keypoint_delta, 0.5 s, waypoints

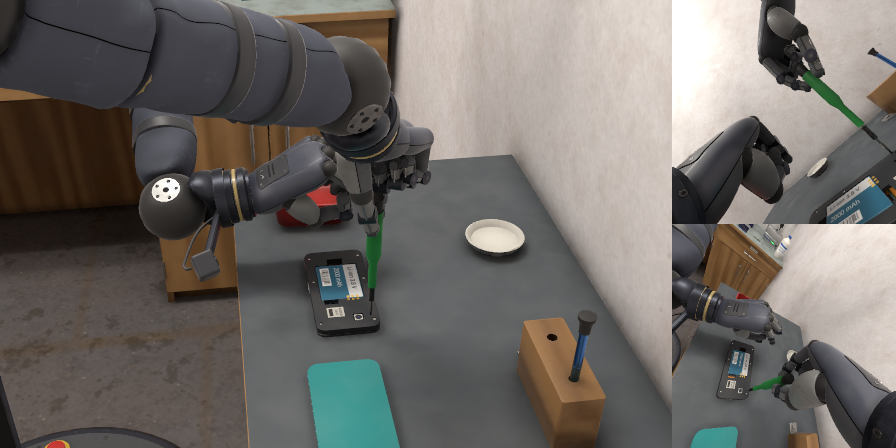R 37 468 712, 10 99 3, 27 -6 96, 1, tips 18 38 124, 17 62 125, 7 45 63, -10 43 56, -22 42 51. L 38 528 832, 85 49 20, -51 86 5, 0, tips 21 -44 81, 17 -48 124, 6 -44 74, -10 -40 66, -23 -38 60. Base. Camera 1489, 0 56 83, 100 1 0

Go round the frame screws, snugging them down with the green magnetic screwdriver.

R501499500501500504499501495t501522491i502479491m500500500r500499500l500500500 L500500500t500500500i500500501m500500501r500500500l500500500 B500500500
